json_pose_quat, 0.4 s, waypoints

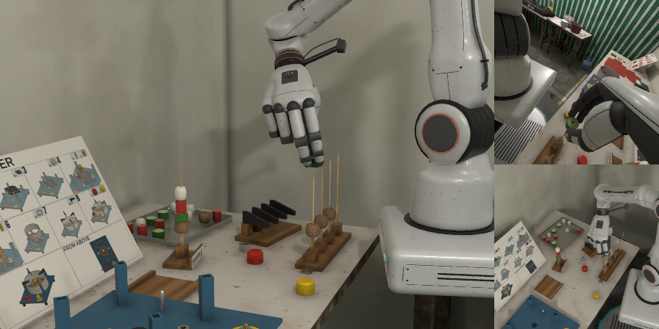R 325 -98 242, -21 2 -98, 5 100 1, 22, tips 22 45 177, 34 88 178, 9 87 178, -14 58 86, -30 57 78. Base. Camera 278 1291 522, 13 -97 -21, -99 -13 0
{"arm": {"position": [0.325, -0.098, 0.242], "rotation": [0.104, -0.025, -0.994, -0.008], "gripper": 0.022, "thumb": [0.022, 0.045, 0.177], "index": [0.034, 0.088, 0.178], "middle": [0.009, 0.087, 0.178], "ring": [-0.014, 0.058, 0.086], "little": [-0.030, 0.057, 0.078]}, "base": [0.000, 0.000, 0.000]}

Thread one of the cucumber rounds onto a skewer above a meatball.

{"arm": {"position": [0.327, -0.100, 0.193], "rotation": [0.106, -0.026, -0.994, -0.010], "gripper": 0.007, "thumb": [0.022, 0.050, 0.175], "index": [0.034, 0.085, 0.178], "middle": [0.009, 0.086, 0.178]}}
